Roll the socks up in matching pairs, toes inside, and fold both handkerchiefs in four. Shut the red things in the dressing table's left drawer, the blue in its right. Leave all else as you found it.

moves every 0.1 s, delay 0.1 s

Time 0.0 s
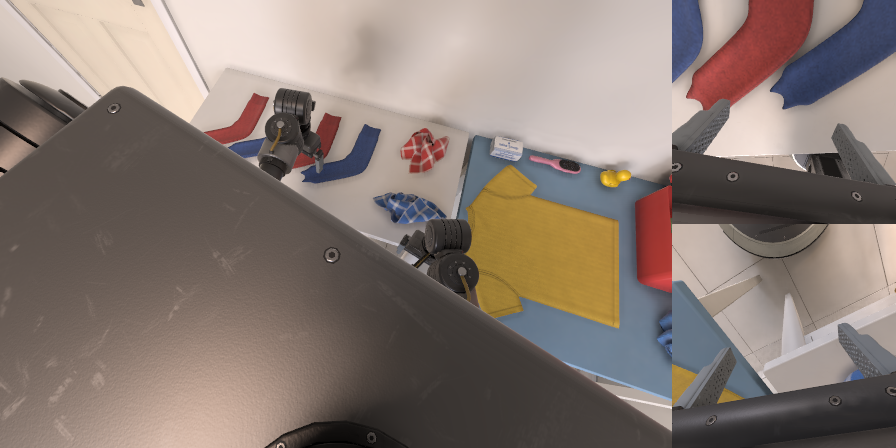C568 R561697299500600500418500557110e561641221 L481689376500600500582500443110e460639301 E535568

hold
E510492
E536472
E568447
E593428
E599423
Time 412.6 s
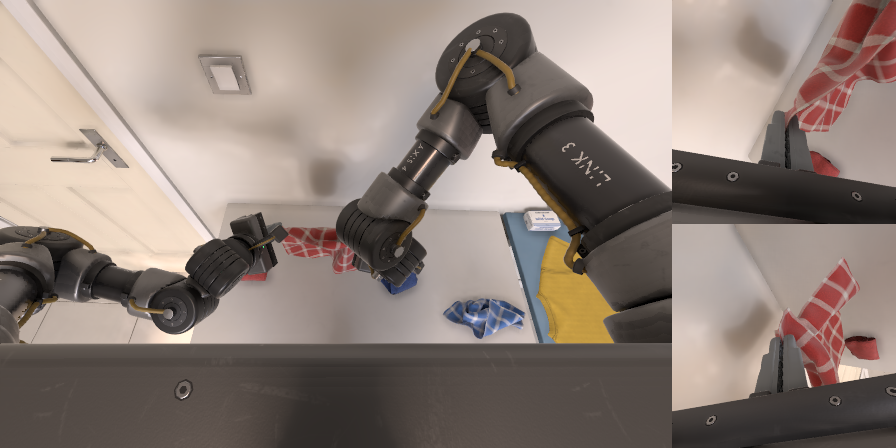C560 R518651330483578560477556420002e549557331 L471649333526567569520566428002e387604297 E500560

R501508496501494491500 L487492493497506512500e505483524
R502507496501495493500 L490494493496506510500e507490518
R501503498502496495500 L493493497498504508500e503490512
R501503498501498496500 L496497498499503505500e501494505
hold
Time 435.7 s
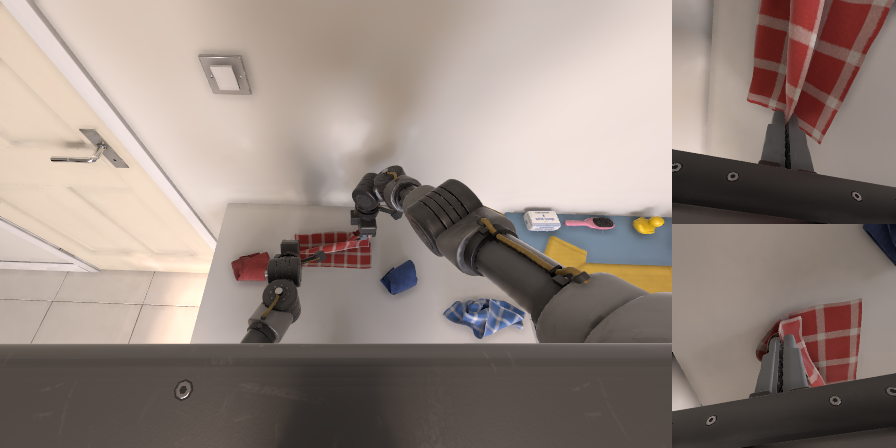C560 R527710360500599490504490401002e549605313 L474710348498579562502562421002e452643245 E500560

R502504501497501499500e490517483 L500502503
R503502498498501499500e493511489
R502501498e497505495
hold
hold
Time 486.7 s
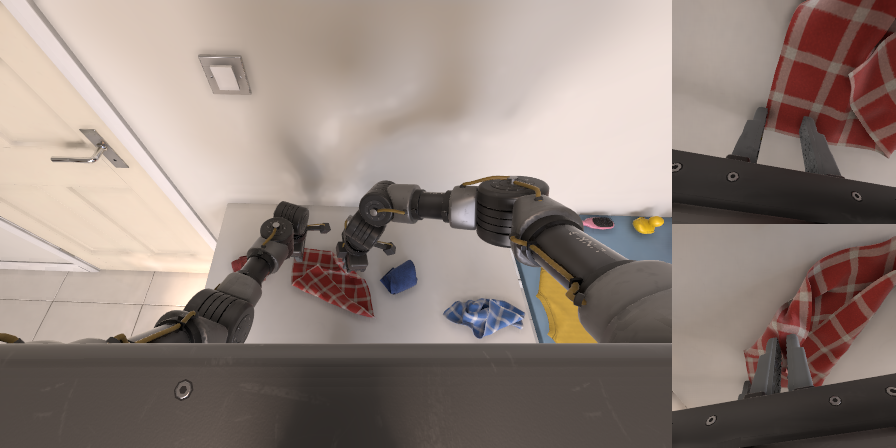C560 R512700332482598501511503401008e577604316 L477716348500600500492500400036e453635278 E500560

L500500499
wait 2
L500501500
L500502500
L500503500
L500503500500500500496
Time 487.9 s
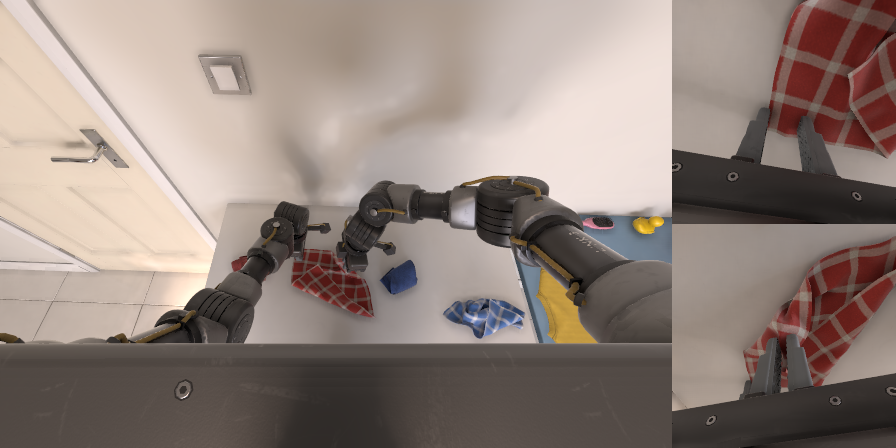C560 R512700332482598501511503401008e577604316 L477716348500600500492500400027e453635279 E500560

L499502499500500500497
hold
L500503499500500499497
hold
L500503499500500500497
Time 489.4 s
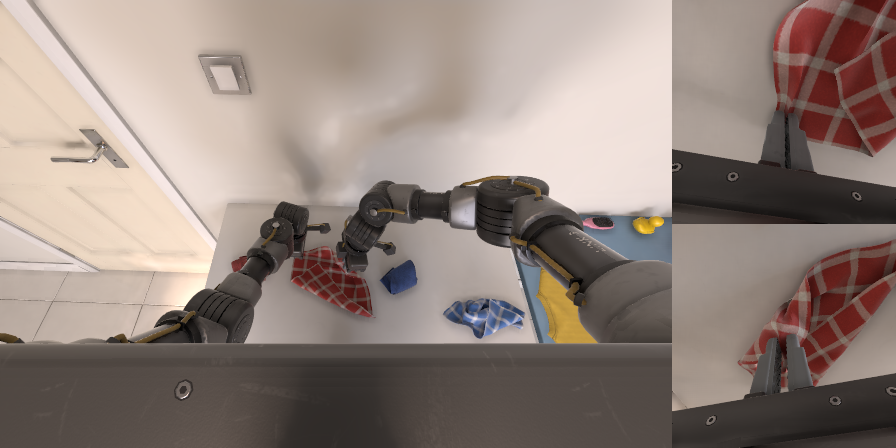C560 R512700332482598501511503401008e577604316 L477716348500600500492500400002e453635279 E500560

R501498501500497500500 L500498499501500500500
R502496502500493500500 L500492498
R503493503500488499500 L500483498502500499500
R504490502499485499500 L500477496503500499500
R504488502499484499500 L500476494504500500500
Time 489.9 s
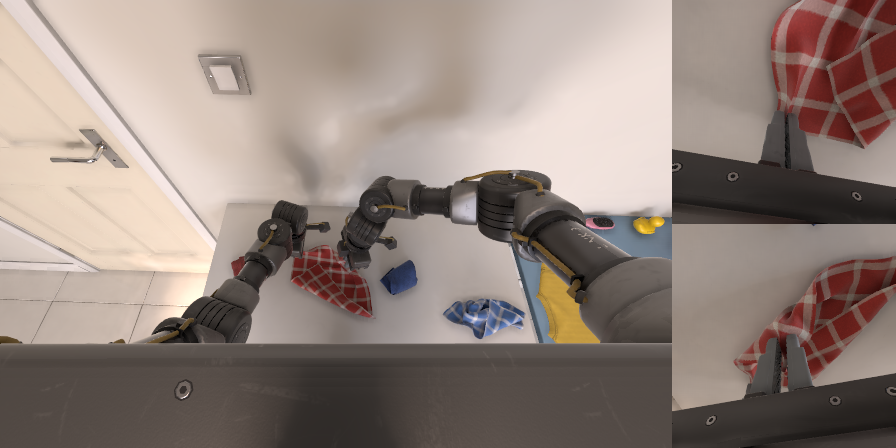C560 R514697333484599497530502404008e577601318 L477708346501600504492504400002e451638273 E500560

R504488501500484499500 L501476495504499500500
R504488501500484499500 L501476495503499500500
R505488500499484499500 L500477494503500500500
R504488500499484500500 L500477494503500500500
R504487499499484500500 L500477492502499500500
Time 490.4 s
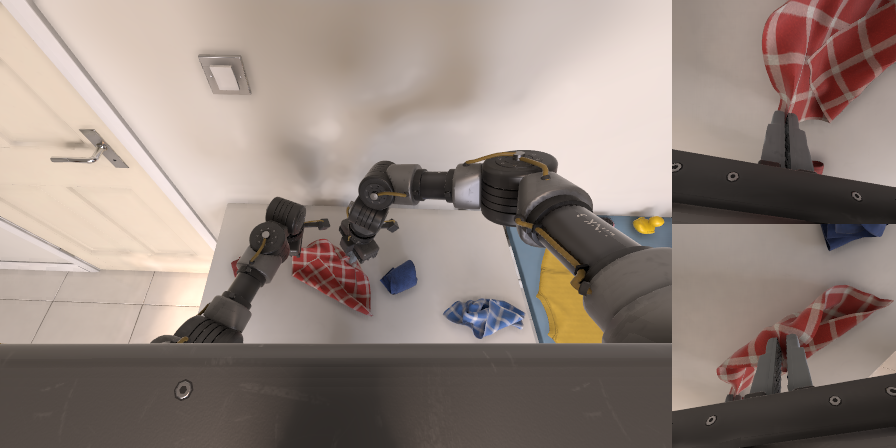C560 R516691333486599492554501416008e577594322 L477697343501599510492510401002e447640266 E500560

R504487497498484499500 L500477491502499500500
R504487497498484499500 L499477490502499499500
R504486497498484500500 L499477490503500499500
R504486497498485500500 L500478490503500500500
R504485496498485500495 L500479490502499500500
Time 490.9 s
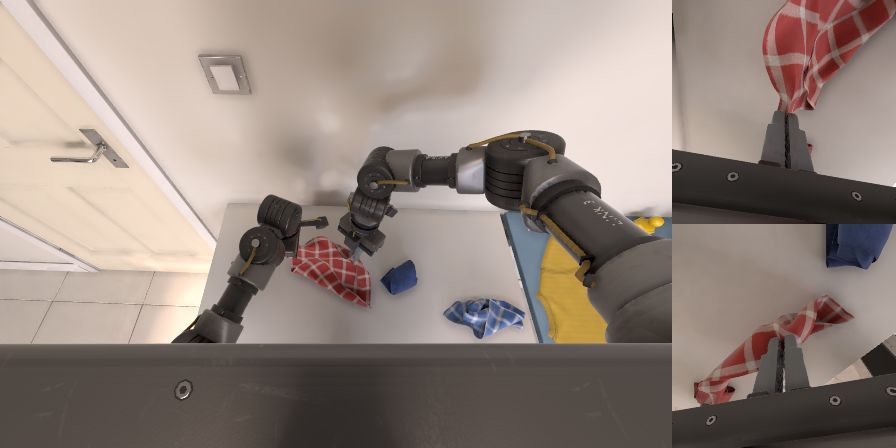C560 R518683332490598485578498437004e576587325 L477683338501599516494516401002e444642260 E500560

R504485495498484500500 L499478490502499500500
R504483495497484500500e496482507 L500478490502500500500
R504482495497484499500 L500478490502500500500
R503480495497484500500 L499478490502500500500
R502479493496485502500 L499478490503500500500e491501498
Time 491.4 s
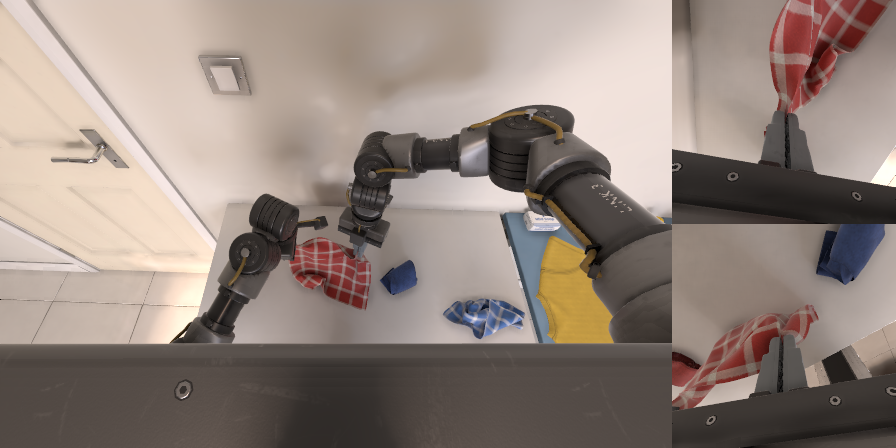C560 R520675329495598479592496461002e575579329 L476673333501598519494519402002e440643257 E500560

R502476492495485502500 L500477490503500500500e490501499
R502474490495485503500e500477506 L500477490503500500500e493501500
R502470489494485503500e500471507 L499477490502500500500e495500500
R502470488494486502500e500474505 L499479490502500500500
R501475489495489502500e501481503 L500483492502500500500
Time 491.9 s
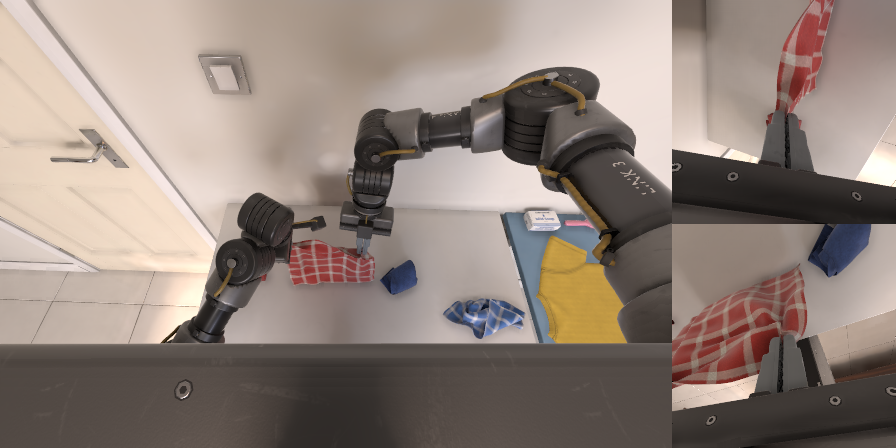C560 R521659324498595468599499489002e575567332 L476659327501597525494525403002e436643257 E500560

R501482492496492502500 L500488494
R501490496 L500493497
R500497499499499500500 L500498499500500500500
hold
hold
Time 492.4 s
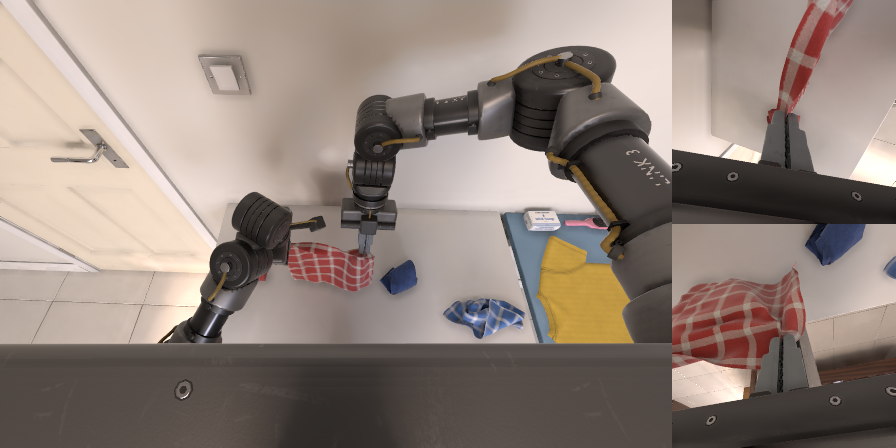C560 R521655322498594466600500494002e575563332 L476657326501597525494526403002e436643257 E500560

hold
hold
hold
hold
hold
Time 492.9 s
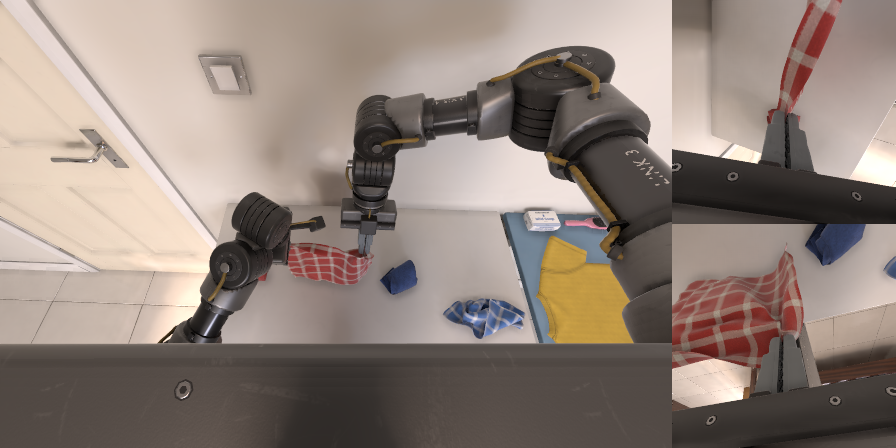C560 R521655322498594466600500494002e575563332 L476657326501597526494526403002e436643257 E500560

hold
hold
hold
hold
hold
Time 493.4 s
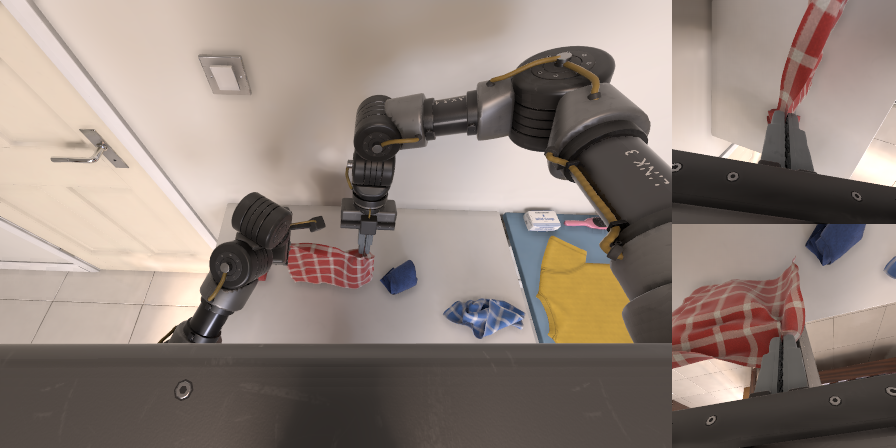C560 R521655322498594466600500494002e575563332 L476657326501597526494526403002e436643257 E500560

hold
hold
hold
hold
hold
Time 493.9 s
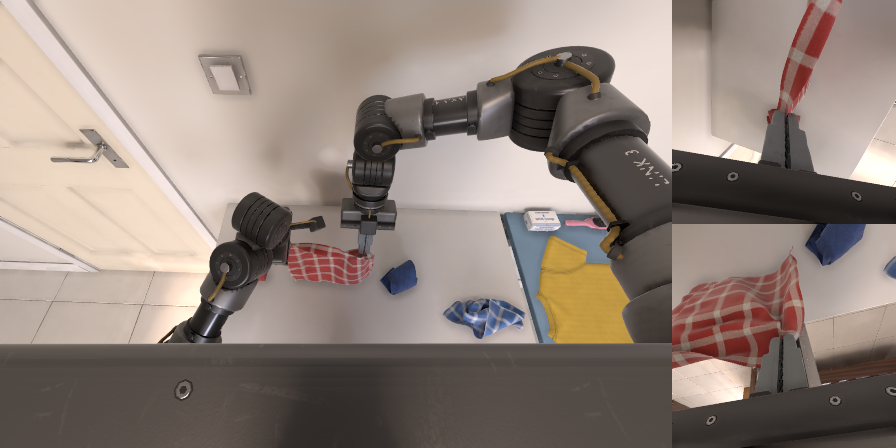C560 R521655322498594466600500494002e576563332 L476657326501597526494526403002e436643257 E500560

hold
hold
hold
hold
hold
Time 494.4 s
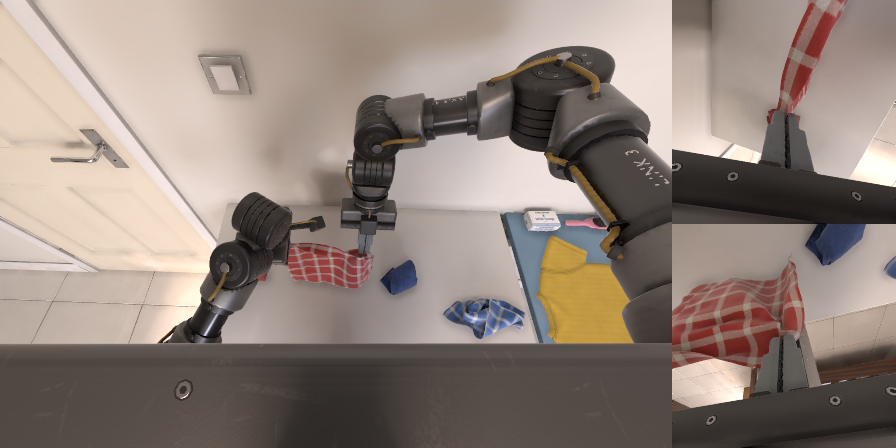C560 R521655322498594466600500494002e576563332 L476657326501597526494526403002e436643257 E500560

hold
hold
hold
hold
R500503503501500500500 L500502503
R501506506502499500500 L501505507
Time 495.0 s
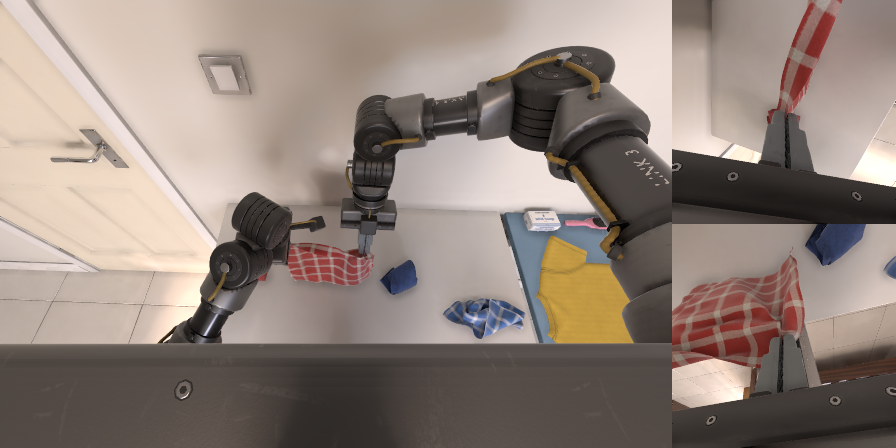C560 R521656323498594466600500494002e575564332 L476657326501597526494526403002e436643257 E500560

R501510510502499500500 L501509511
R501513513503500500500 L501512513501500499500
R501514514503500500500 L501513514
R501513515503500500500 L501513514
R501513514503500500500 L501513514
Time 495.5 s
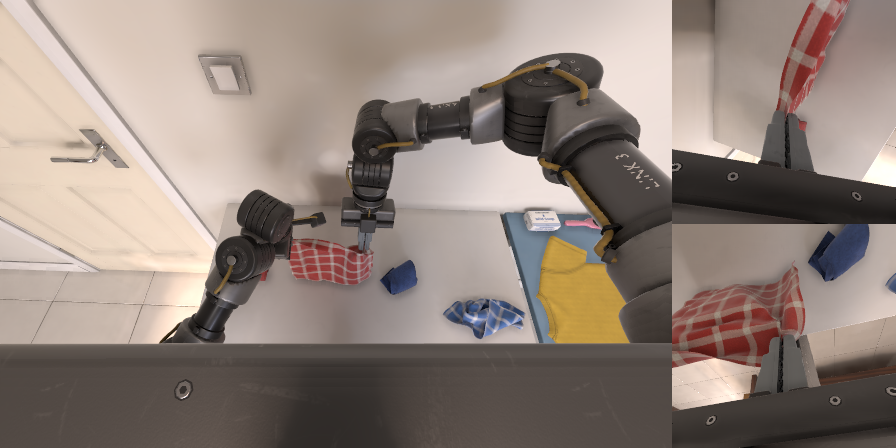C560 R522662328498595470600500495002e573566332 L476663332502597526494526404002e438642259 E500560

R501514514503500500500 L501513513
R500515514 L501513514
R500514514502500500500 L501513514
R501514514503500500500 L501513514500500500500
R501514514504500500500 L501513513
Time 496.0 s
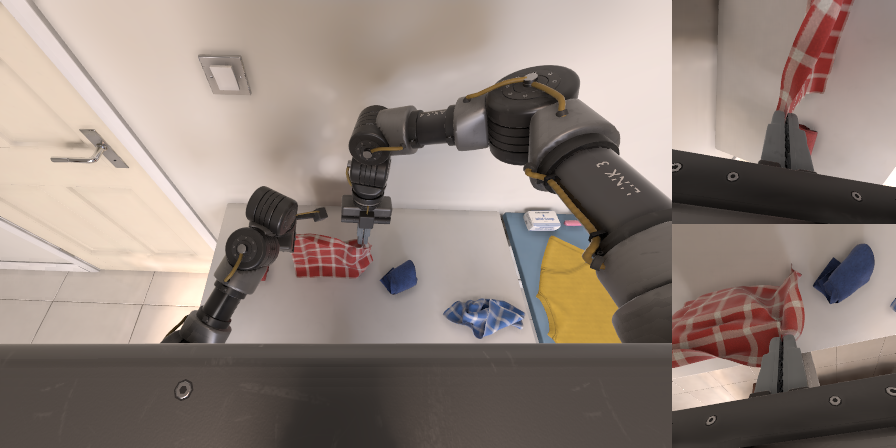C560 R522669336498596474600500495002e569570331 L477670340502597526494526404002e440642262 E500560

R501514514503500500500 L501514513499500500500
R501514514503500499500 L501513513498500500500
R500514514503500500500 L500513513
R500515514504500500500 L500513514499500500500
R501515514504500500500 L501514513499500501500
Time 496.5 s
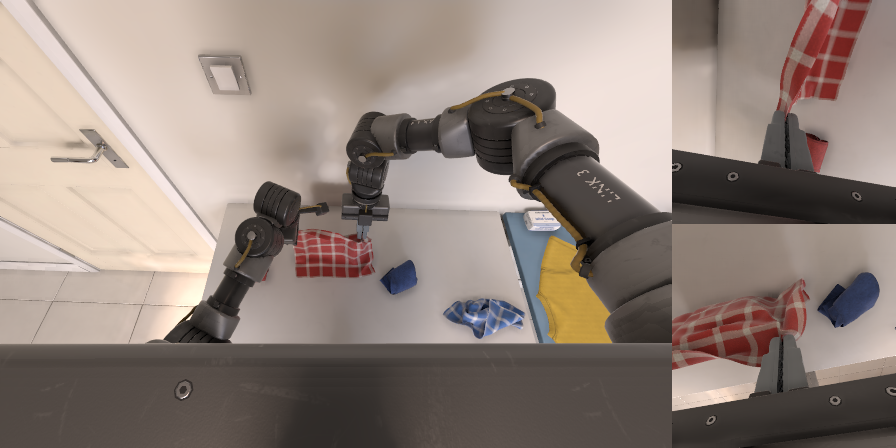C560 R522677343499598479600500495002e565575330 L477677347502597523495523403002e444640266 E500560

R501514514503500500500 L501513513499500501500
R501514514503500500500 L500513513498500500500
R500514513 L501513513
R500514514502500500500 L501514513499500500500
R501514514502500500500 L500514512499499500500
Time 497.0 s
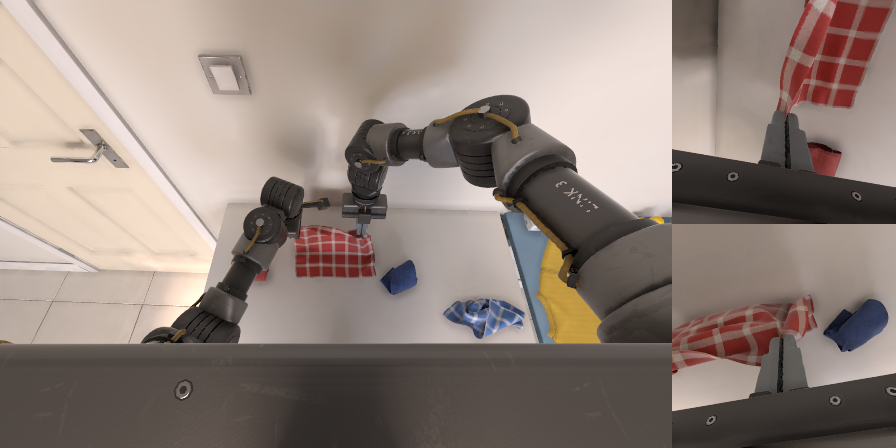C560 R523685351499599483600500495002e559580328 L478685354502598520494520402002e447638272 E500560

R501515513502500500500 L500514513499500500500
R500514513502500500500 L501513512499500500500
R501512510502500499500 L501510510499500500500
R500509508 L501508507499500500500
hold
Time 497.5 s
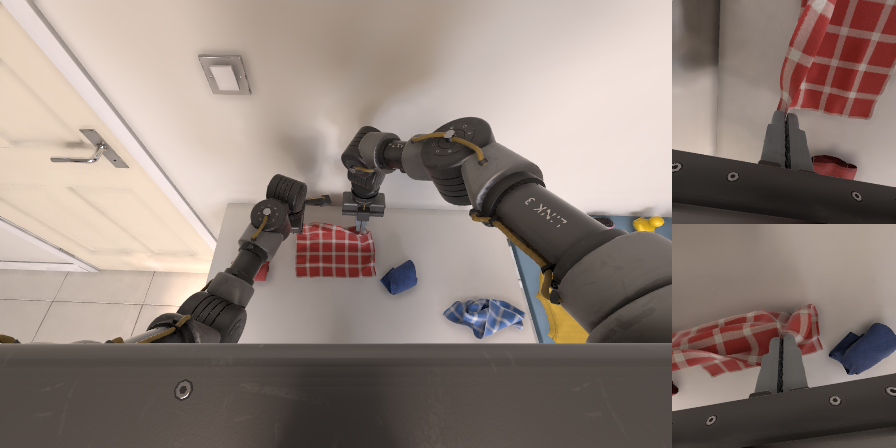C560 R523692357499599486600500495002e550586324 L478692360501598518495518402002e450636278 E500560

hold
L500500499
hold
hold
hold
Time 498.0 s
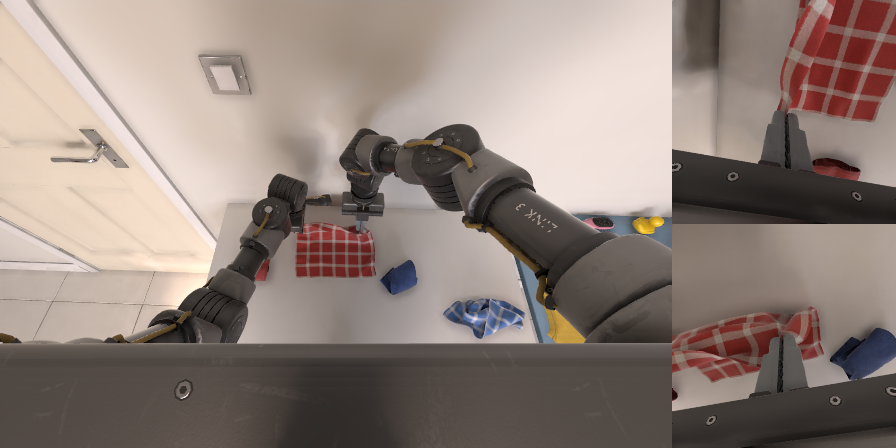C560 R523692358500599486600500494002e549586324 L478692361501598518495518402002e450635278 E500560

R500500497 L499500497501500500500
R501500494501500500500 L499500493502500500500
R501501491503500500500 L500500489504500500500
R501500489503500500500 L501500488505500500500
R501500488503500501500 L501501486506500500500
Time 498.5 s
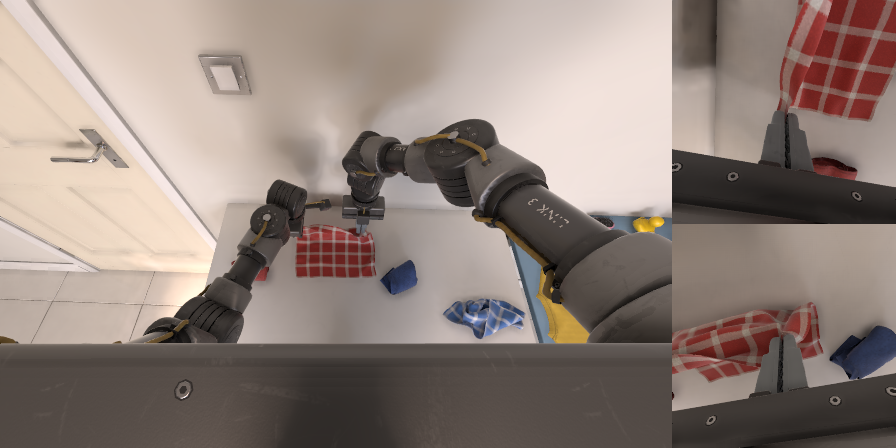C560 R523693354500599489600500495002e556585326 L478692357501597523495523403002e447638273 E500560

R501501488503500501500 L500501487506500500500
R500502489503499500500 L499502488506500499500
R500502489502499500500 L499503488506500499500
R500504489502499500500 L500504488506499500500
R501506489503499500500 L501505488507499500500
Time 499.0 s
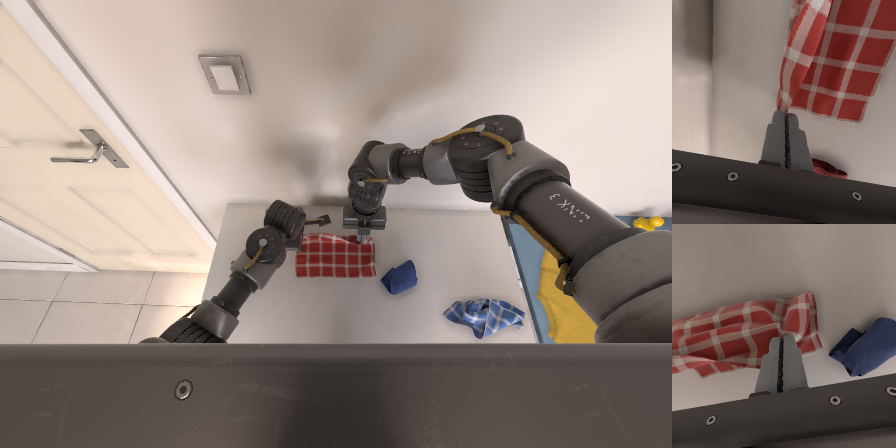C560 R524694348499600495600500496002e564585327 L478694350501594535496535406002e439641265 E500560

R501507489503499500500 L501507488507499499500
R501508490502499500500 L501509488506499498500
R500509491502499500500 L501509490506499499500e489502488
R500510492502498500500 L500510490507499499500
R501510493502499500500 L500510491507499499500
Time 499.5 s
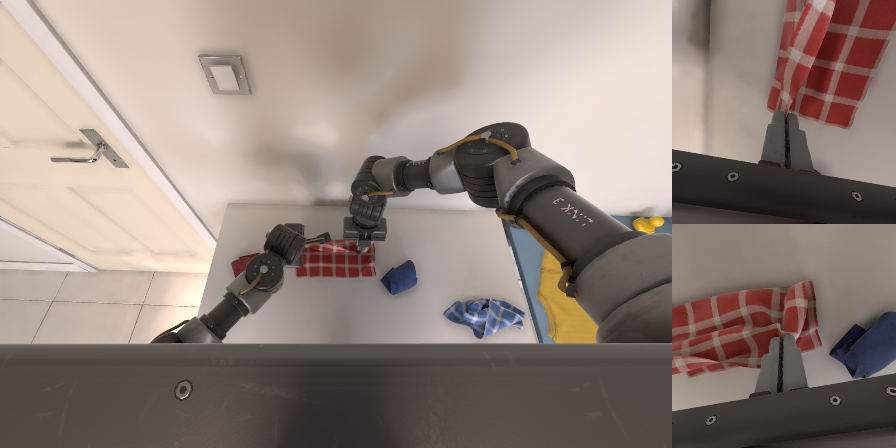C560 R524698343500600499600500498002e566588326 L479698345503589545498545411002e431642258 E500560

R501510493501499500500 L500510491506499499500
R500510493 L500510492506499500500
R500510493500499500500 L500511492506499500500
R500511494 L500511493506499499500
R501511495 L501511493506500499500
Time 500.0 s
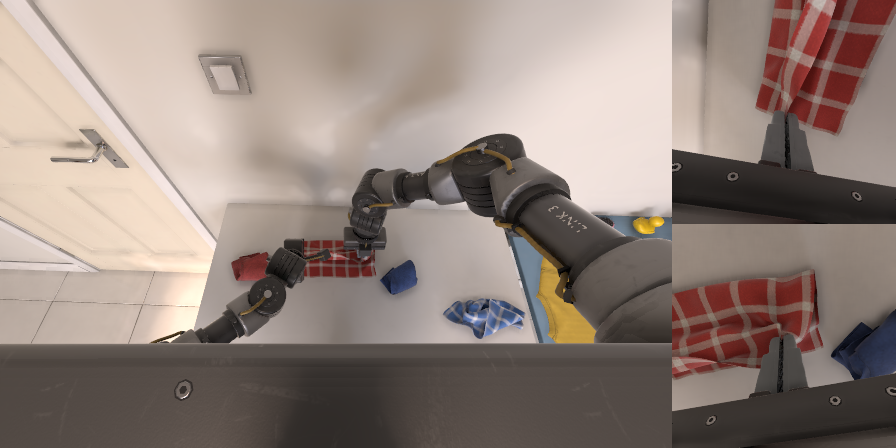C560 R524704340500600500600500499002e566592323 L478704340503584554500554416002e427642255 E500560

R500509496501499500500 L501510495505500500500
R500507497 L500507496503500500500
L500504498
hold
L500500500
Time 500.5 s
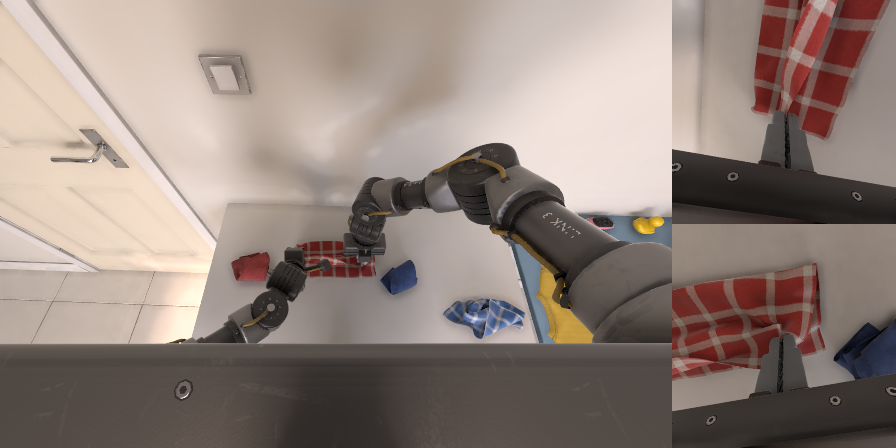C560 R524707339500600500600500500002e565594322 L479707339503581558500558419002e426643253 E500560

hold
R500499500 L500499500
R500495500 L500496501499500500500
R500489501 L500492502497500500500
R500482503499500500500 L500488504495499500500
R500479504 L500485506494499500500
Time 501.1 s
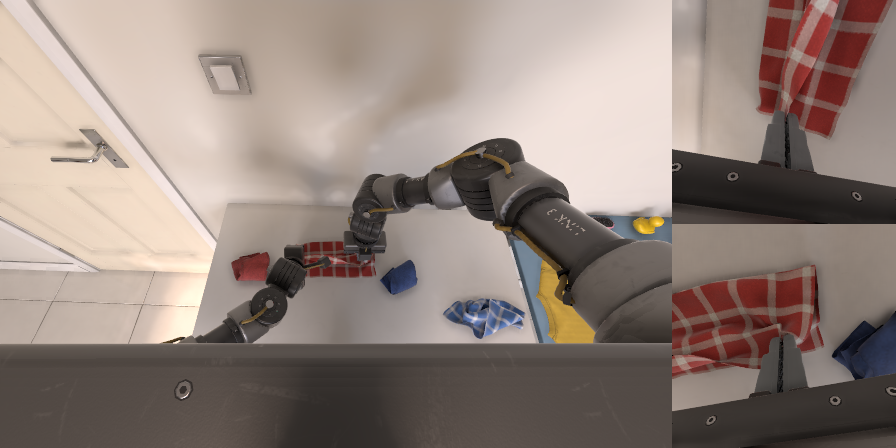C560 R524701340500600500600500500002e567591324 L479703340503584554501554416002e426642254 E500560

R499479506e501482508 L500484507494500500500
R499480507 L500485508494500500500
R499483508 L500488509493500500500
R500486510 L500489510493500500500
R500489512 L500490510493500501500
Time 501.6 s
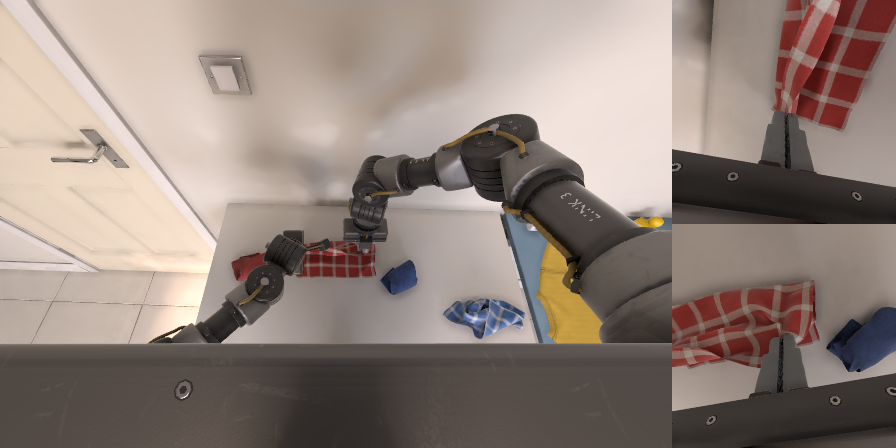C560 R524693343500600500600500500002e568584327 L479697344503589545501545411002e431642258 E500560

R500489515 L500491512493500501500
R500491517 L500492514492500500500
R500493520 L500492515492500500500
R500495521 L500494515493500501500
R500497521 L499495516493500501500
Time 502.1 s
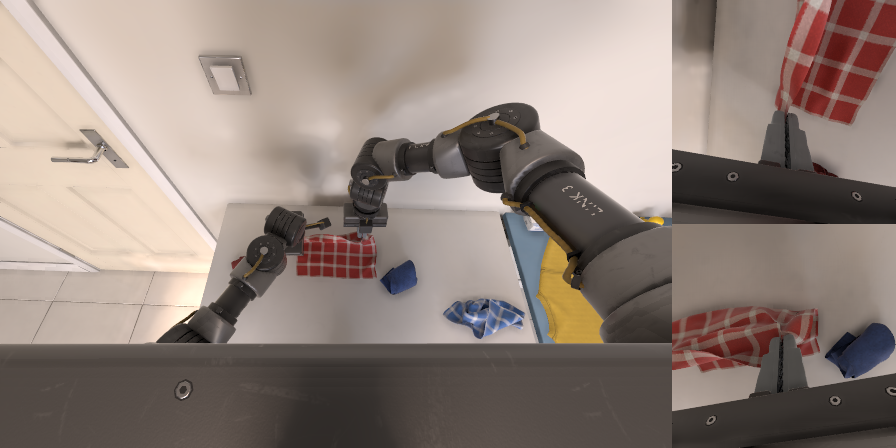C560 R524689354500600499600500500002e565581328 L478693352501595531500531405002e440641265 E500560

R500501520 L499497516493500500500
R500506519 L500498516493499500500
R500511517 L500501516493499500500
R500514516 L499503516494500501500
R501516514 L499506515496500501500
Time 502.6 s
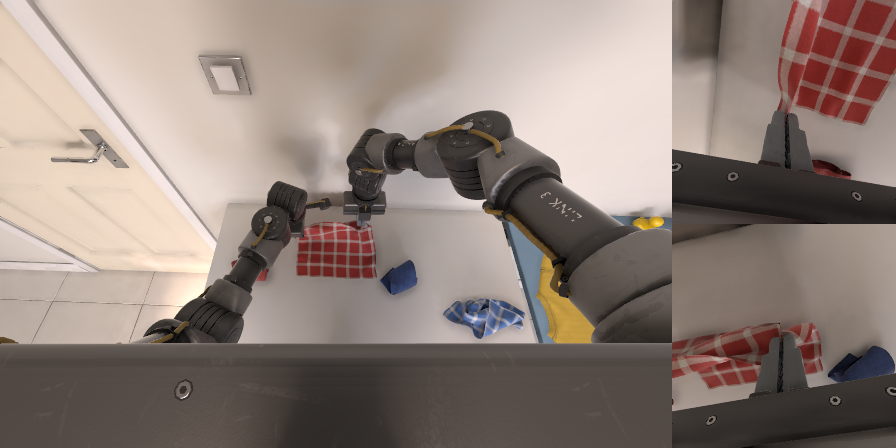C560 R524693363499600499600501500002e555585326 L478693361501598519500519402002e449636277 E500560

R501516512 L500508513498500500500
R501514509 L500508510
R500510506 L499506507
R499505503 L500504503500500500500
hold
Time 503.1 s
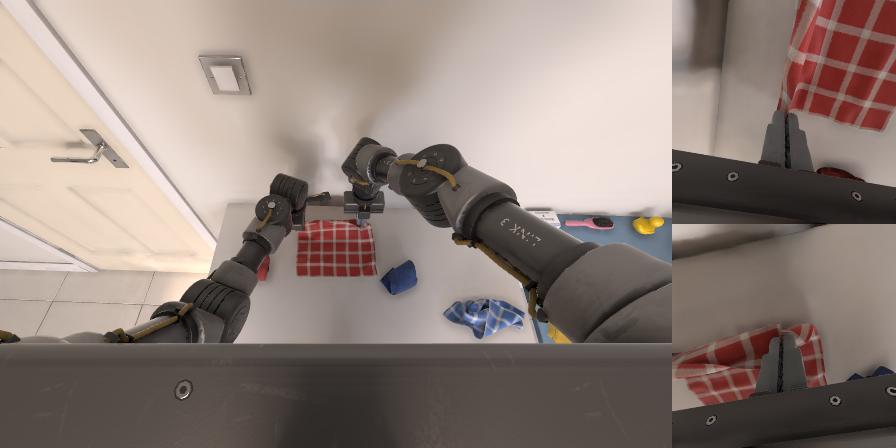C560 R524699367500600499600500500002e544593319 L478697365501598518500518402002e451633282 E500560

hold
hold
R501500499 L500500499
R501500496 L499500497501500500500
R500500493 L500500493502500500500
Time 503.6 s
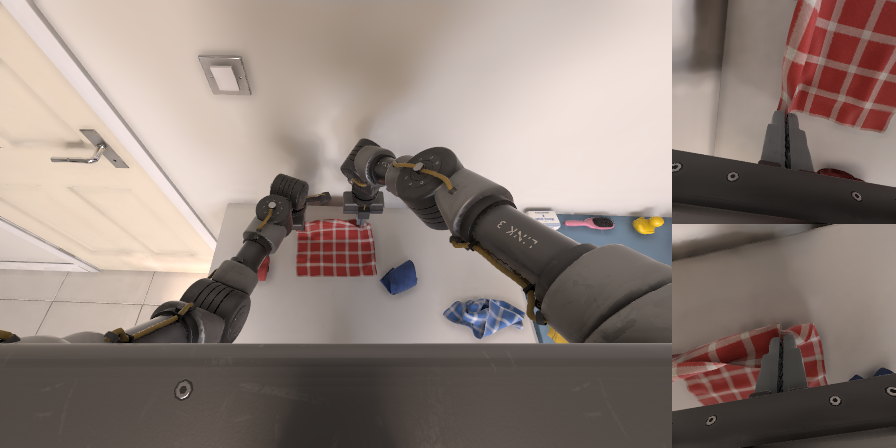C560 R524699366500600500600500500002e545593320 L478697364501598518500518402002e451634282 E500560

R500500490 L500500489504500500500
R500499487500499500500 L500500486505500499500
R501499485 L500501485506500499500
R500499484 L500501486506499500500
R500500485 L500502486506499500500
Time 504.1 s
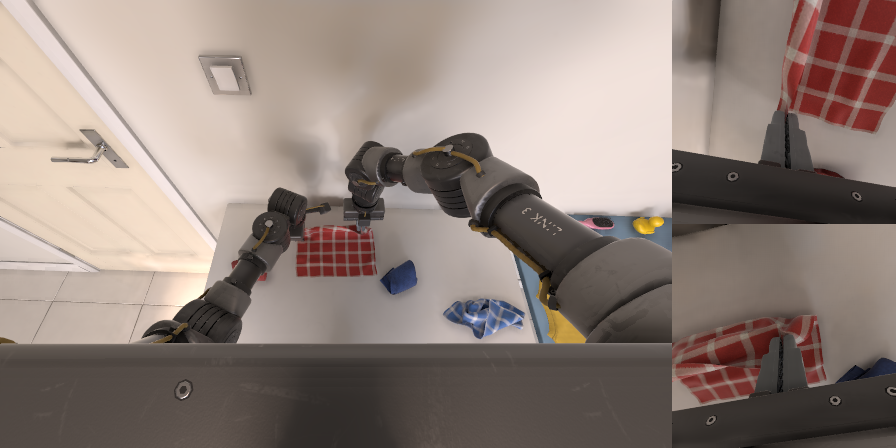C560 R524699359500600500600500501002e555590324 L478697358501596527501527404002e445639272 E500560

R500500486 L501503486506500499500
R500501486 L500504486507500499500
R500503485500499500500 L500504487507500500500
R501505485 L500505487507500500500
R500506485 L500506487507500499500e488505483
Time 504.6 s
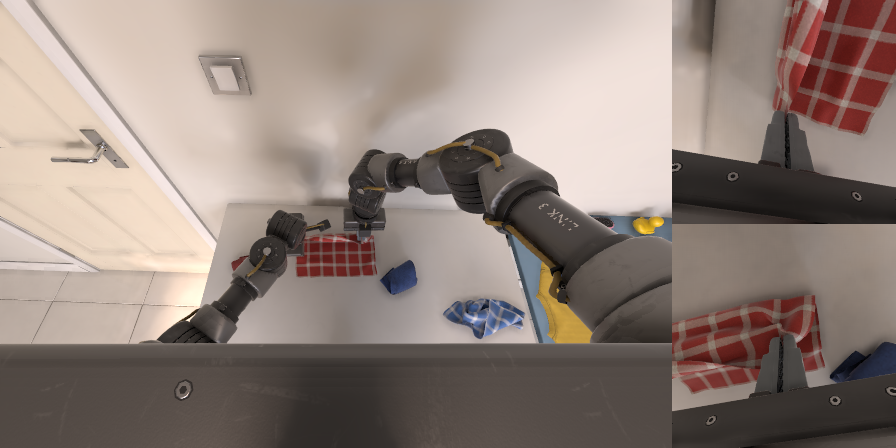C560 R524700352500600500600500502002e561589324 L478699350502592539502539408002e437642263 E500560

R500506486 L500507487507500499500
R500507486 L500507487507500500500
R500507487 L500507488507500500500
R500507487 L500508488506500500500
R500507487 L501508488507500500500
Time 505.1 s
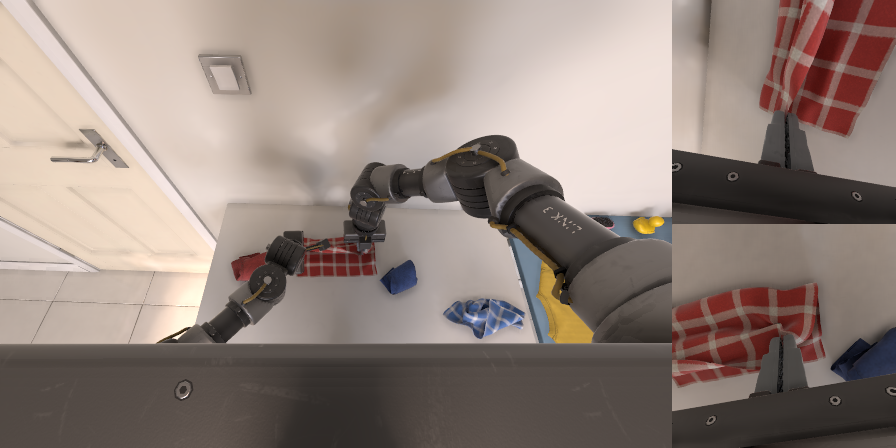C560 R524704344500600500600500502002e564592323 L478703343503586551502551414002e431643256 E500560

R500508487 L501509489507500500500
R501509488 L500510489507500499500
R501509489 L500510490506500499500
R500510490 L500510490506500500500
R500511491 L500511491506500500500
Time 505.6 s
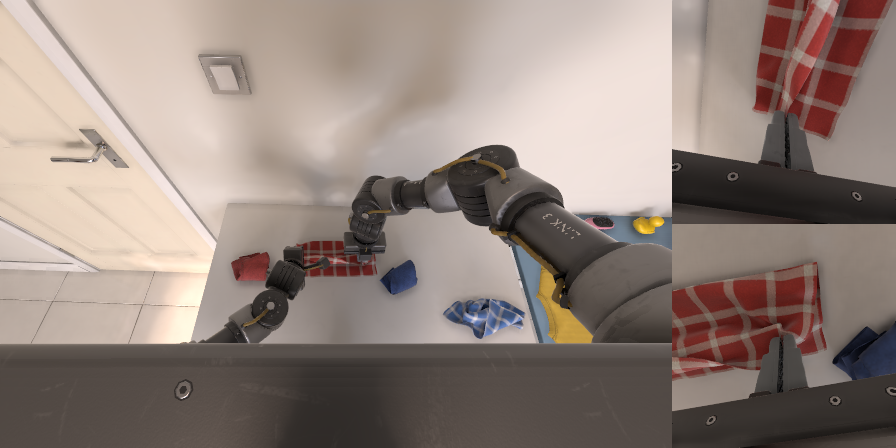C560 R524709338500600500600500502002e565596322 L478708338504579561503561421002e428643250 E500560

R500510493 L500509493505500500500
R500507495 L500507495503500500500
R500504498
hold
hold
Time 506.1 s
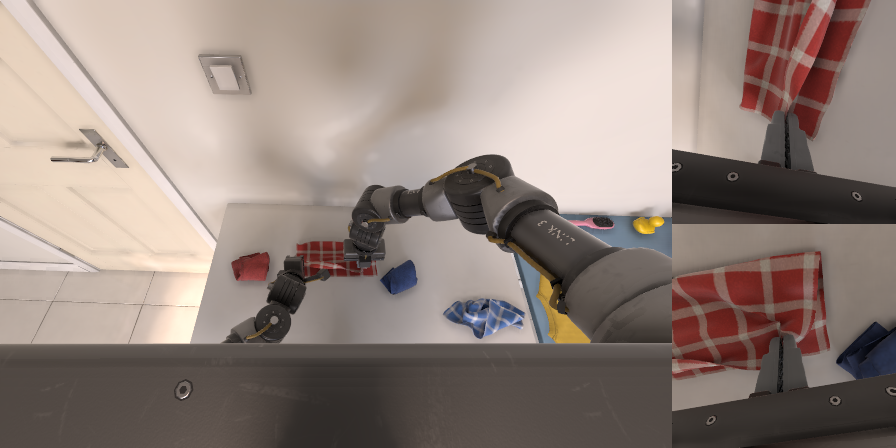C560 R524712336500600500600500502002e565598320 L478711336504577564503564423002e428643248 E500560

hold
R502501500500500499510 L501500499500500500511
R505502500500500499534 L501500498501500500526
R508502500500500500500 L500499494500500500500
R511500500500500501521 L499497491498500500527
R509495499 L500494488497500500500
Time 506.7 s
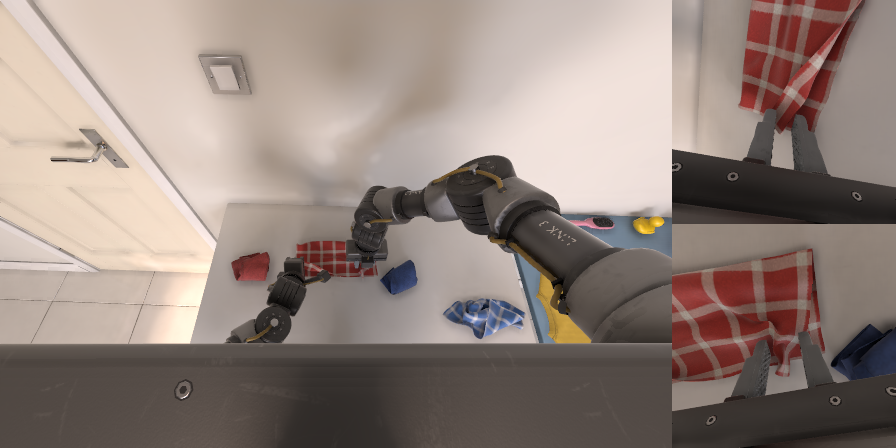C560 R528712336500600500600500501038e567598320 L478710334504577563503563422032e428643247 E500560

R505490499500500500500 L500491488496500500500
R503486499 L500491490495500500503
R502484499 L499491493494499500500
R503484498 L500490495494498500500
R505485498 L500489497493497499500
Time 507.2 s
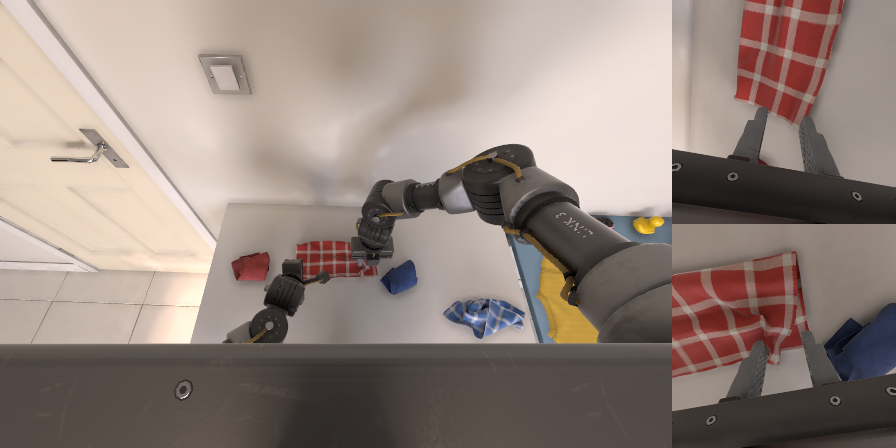C560 R530704335500600500600500501038e573593323 L479705329503584555504555416035e426643245 E500560

R505487498 L501489497493497499500
R505487498 L502488497493498499500
R505486498 L502487497494498499503
R504487498 L502487498494497499500
R505487498 L503486498493497499500
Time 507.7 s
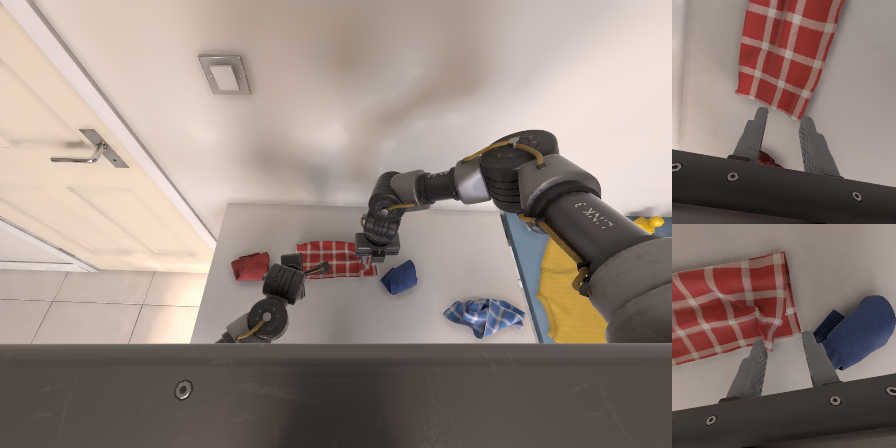C560 R532698335500600500600500501038e578589325 L479699327502589546509545411038e427643247 E500560

R506487498 L503486498493498499500
R505490498 L503488498494498499500
R504493498e503492503 L502492499
L501495500498499500500
hold
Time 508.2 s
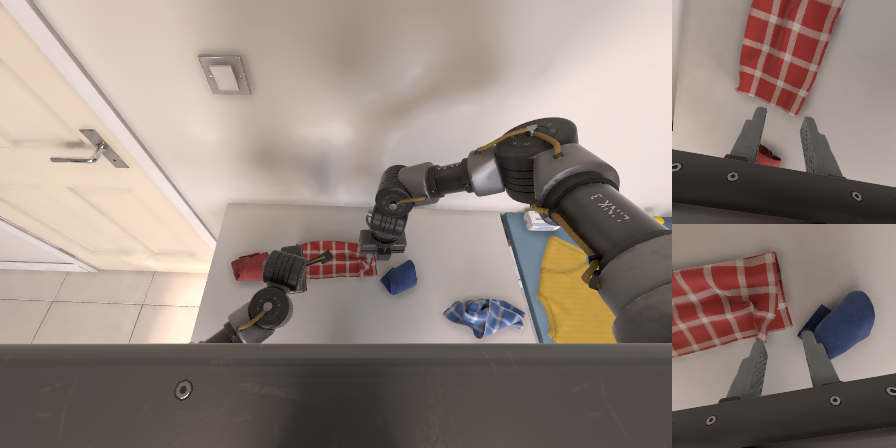C560 R534693334500600500600500501038e581584326 L480693327502593538512537408038e428643251 E500560

hold
R500500500
R500500499500500500495
R498502498 L502503502498501500500
R495505496500500500482 L503506504495502501500
R492509494 L506509506492503501500
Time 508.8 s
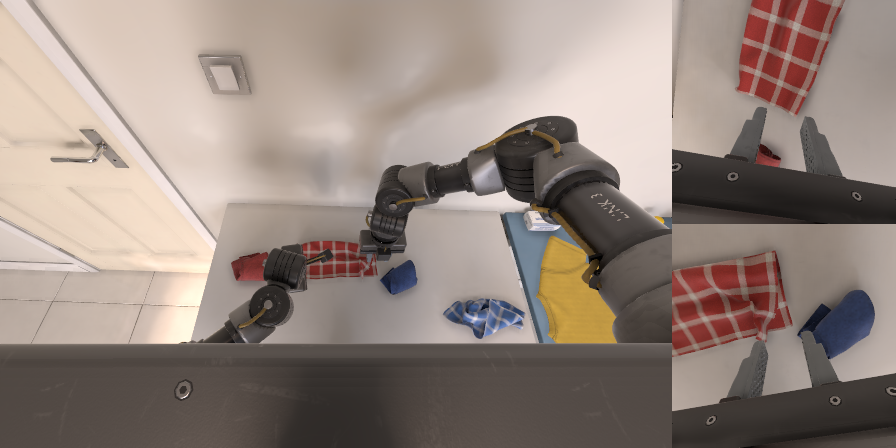C560 R534694333500600500600500501027e580585326 L481694327502594535512535407038e432643251 E500560

R491512492500500500489 L508511509491503501497
R490513492 L508514509490504502500
R491513492 L507513509490504502500
R494508495 L504507505493502501500
L502502502
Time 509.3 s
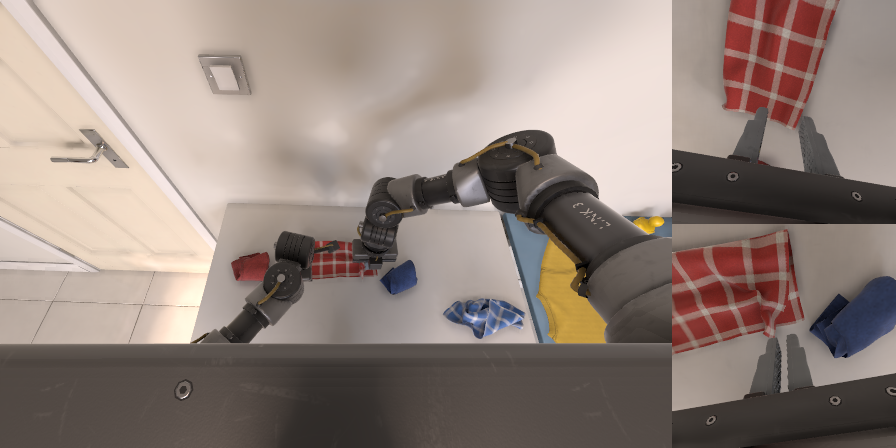C560 R529700329500600500600500501008e575591324 L484701331501598518505518402035e445643255 E500560

R499500499500500500492 L500501500e496500501
R496505496 L503505503497501500500
R493511494 L505510507492502501500
R492515494 L508514509490502501500
R494516496 L508515509490501500500
